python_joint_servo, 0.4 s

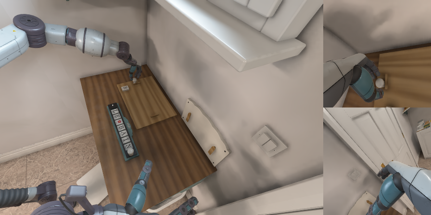R joints 64 53 -18 141 23 -95 131, 679 -275 423, 80 46 -40, 46 -88 -10, 119, tips 21 -14 152, 30 130 154, 6 130 155. L joints 120 57 -113 71 77 -55 55, 844 556 70, -18 -11 -98, -82 -53 21, 42, tips 21 -27 153, 34 -90 155, 9 -89 154. Torso joints 432. Base. Camera 590 -336 855, 32 54 -78, 91 -42 9
right.servo_j([1.123, 0.927, -0.309, 2.459, 0.408, -1.654, 2.291])
right.gripper.move(0.119)
right.move_thumb(0.021, -0.014, 0.152)
right.move_index(0.030, 0.130, 0.154)
right.move_middle(0.006, 0.130, 0.155)
left.servo_j([2.102, 0.994, -1.975, 1.247, 1.342, -0.963, 0.968])
left.gripper.move(0.042)
left.move_thumb(0.021, -0.027, 0.153)
left.move_index(0.034, -0.090, 0.155)
left.move_middle(0.009, -0.089, 0.154)
torso.move(0.432)
base.move(0.000, 0.000, 0.000)

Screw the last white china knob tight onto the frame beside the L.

left.servo_j([2.069, 0.983, -1.970, 1.230, 1.332, -0.939, 0.975])
left.gripper.move(0.021)
left.move_thumb(0.022, -0.037, 0.153)
left.move_index(0.034, -0.081, 0.155)
left.move_middle(0.009, -0.080, 0.154)
